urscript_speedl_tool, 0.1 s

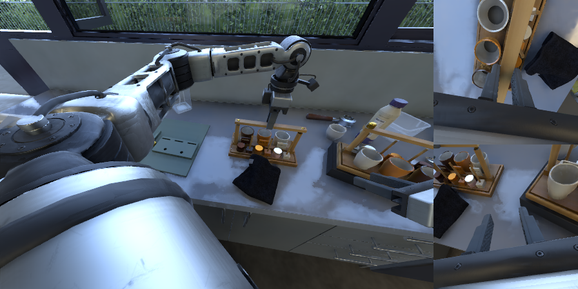R 377 316 191, -19 58 80, 97 0 23, 41. L 182 298 401, 0 100 0, -21 0 -98, 19. Base. Head 48 45. Camera 439, 0 71 71, 100 0 0

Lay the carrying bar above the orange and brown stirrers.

speedl(in_tool([0.000, 0.000, 0.000, 0.00, 0.00, 0.00]), a=5) # right
rq_move(160) # right
speedl(in_tool([0.001, 0.000, 0.013, 0.00, 0.00, 0.00]), a=5) # left
rq_move(234) # left
set_base([0.000, 0.000, 0.00])
set_head([0.00, 0.00])
